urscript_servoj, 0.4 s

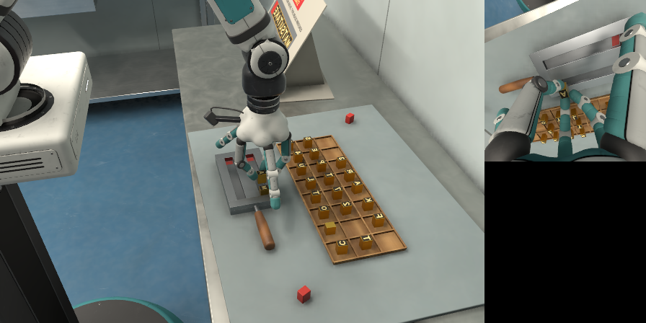R joints 1 30 122 -2 30 -19, 486 -12 71, -4 -2 -100, 94 33 -4, 16, tips 0 -17 147, 111 -36 131, 9 12 146, -10 13 147, -108 -36 133. Torso joints 760. Base. Camera 345 -717 656, 11 78 -61, 98 -17 -4
servoj([0.0201, 0.5287, 2.1262, -0.0328, 0.5270, -0.3333])
rq_move(229)
set_thumb([0.000, -0.017, 0.147])
set_index([0.111, -0.036, 0.131])
set_middle([0.009, 0.012, 0.146])
set_ring([-0.010, 0.013, 0.147])
set_little([-0.108, -0.036, 0.133])
set_torso([0.760])
set_base([0.000, 0.000, 0.0000])

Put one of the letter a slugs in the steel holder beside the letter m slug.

servoj([0.0210, 0.5474, 2.1167, -0.0358, 0.5188, -0.3401])
rq_move(233)
set_thumb([0.000, -0.016, 0.146])
set_ring([-0.009, 0.012, 0.146])
set_base([0.000, 0.000, 0.0003])
